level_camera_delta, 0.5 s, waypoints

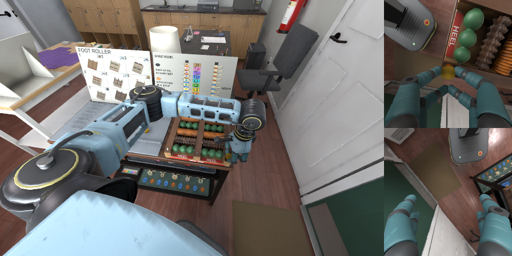R 396 285 -23, 0 100 0, -74 0 67, 112, tips 19 -66 131, 19 66 131, -19 66 131, -19 -66 131. L 161 476 272, -1 100 1, -8 -1 100, 19, tips 19 18 130, 19 -17 131, -19 -5 126, -19 6 126. Base. Head 33 49. Camera 549, 0 75 66, 100 0 0

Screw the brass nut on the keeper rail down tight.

R500500500 L489499481499647500485t500480491i500531484m500516491r500484491 B500500500
